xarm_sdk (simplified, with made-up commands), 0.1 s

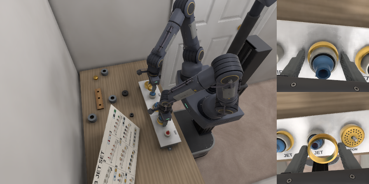R 385 -77 969, 0 0 -100, -1 -100 0, 58. L 380 133 896, -1 0 -100, 0 -100 0, 68. Base. Camera 648 570 1812, -16 -59 -79, -97 25 0
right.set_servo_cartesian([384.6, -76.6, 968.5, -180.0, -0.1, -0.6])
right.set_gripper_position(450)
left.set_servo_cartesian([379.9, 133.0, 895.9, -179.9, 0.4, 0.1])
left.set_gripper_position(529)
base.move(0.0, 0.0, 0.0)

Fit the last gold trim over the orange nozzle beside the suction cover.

right.set_servo_cartesian([380.9, -57.7, 960.7, -180.1, -0.1, -0.1])
right.set_gripper_position(374)
left.set_servo_cartesian([379.8, 132.9, 896.1, -179.9, 0.4, 0.1])
base.move(-0.2, 0.0, 0.0)
